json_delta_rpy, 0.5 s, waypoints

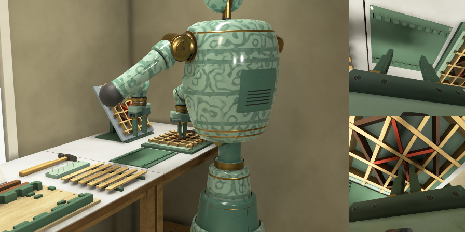R 340 20 45, 0 0 -100, -29 -96 0, 12. L 272 286 113, 0 0 -100, 47 -88 0, 60. Base. Camera -1448 1177 569, 83 -52 -20, -53 -85 0

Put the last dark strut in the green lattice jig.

{"right": {"position": {"x": 117.9, "y": -111.2, "z": 18.4}, "rotation": {"roll": 0.0, "pitch": 0.0, "yaw": 32.7}, "grip": 0.14}, "left": {"position": {"x": 0.2, "y": 0.0, "z": -0.1}, "rotation": {"roll": 0.0, "pitch": 0.1, "yaw": 0.0}}, "base": {"forward": -0.1, "left": 0.0, "turn_left": 0.0}}
